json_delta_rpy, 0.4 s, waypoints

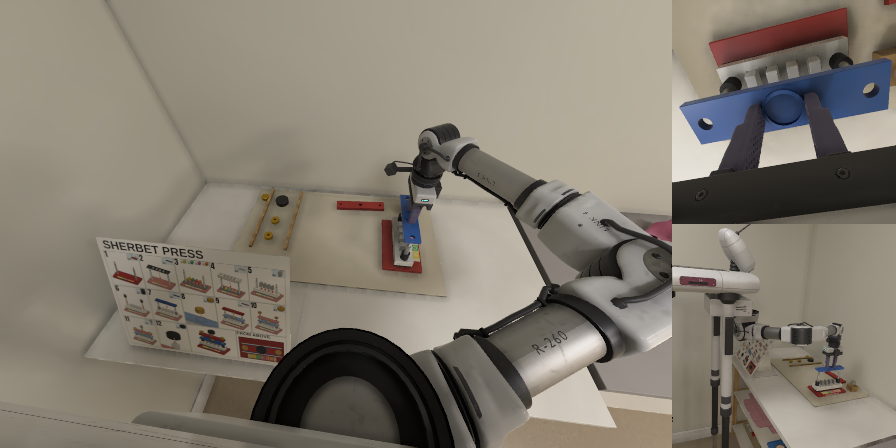R 721 -148 971, 1 1 -100, 100 1 1, 37. Base. Head 7 50. Camera 247 9 1462, 64 8 -77, 12 -99 0

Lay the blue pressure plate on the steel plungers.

{"arm": {"position": {"x": 0.0, "y": -0.1, "z": -6.4}, "rotation": {"roll": -0.5, "pitch": -0.1, "yaw": 0.0}, "grip": 0.00}, "base": {"forward": -0.2, "left": 0.1, "turn_left": 0.0}}
